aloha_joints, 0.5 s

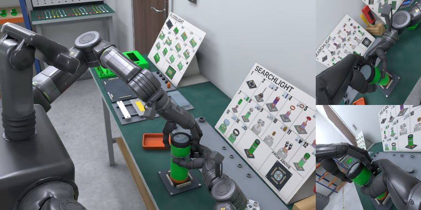R joints 59 51 -55 107 -55 35 -158, 465 -44 911, -40 88 -25, 91 42 0, 50, tips 17 14 124, 23 81 125, 5 79 125, -11 78 122, -27 75 109. L joints 120 23 -94 112 76 -67 62, 463 -37 949, 1 1 -100, -84 55 0, 63, tips 15 -8 124, 21 -86 126, 3 -85 125, -12 -86 122, -28 -87 109. Torso joints 179. Base. Camera 33 -611 1533, 44 72 -53, 85 -52 0
[2.088, 0.400, -1.643, 1.948, 1.328, -1.176, 1.077, 0.65, 0.015, -0.008, 0.124, 0.021, -0.086, 0.126, 0.003, -0.085, 0.125, -0.012, -0.086, 0.122, -0.028, -0.087, 0.109, 1.022, 0.894, -0.967, 1.868, -0.963, 0.615, -2.763, 0.53, 0.017, 0.014, 0.124, 0.023, 0.081, 0.125, 0.005, 0.079, 0.125, -0.011, 0.078, 0.122, -0.027, 0.075, 0.109, 0.179, 0.000, 0.000, 0.000]

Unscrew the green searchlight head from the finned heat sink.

[1.812, 0.430, -1.367, 1.674, 1.821, -1.172, -0.263, 0.65, 0.015, -0.007, 0.124, 0.021, -0.086, 0.126, 0.003, -0.086, 0.125, -0.012, -0.086, 0.122, -0.028, -0.088, 0.109, 1.015, 0.893, -0.971, 1.863, -0.967, 0.618, -2.775, 0.37, 0.021, 0.064, 0.105, 0.021, 0.052, 0.118, 0.004, 0.063, 0.121, -0.011, 0.071, 0.121, -0.027, 0.075, 0.109, 0.178, 0.000, 0.000, 0.000]
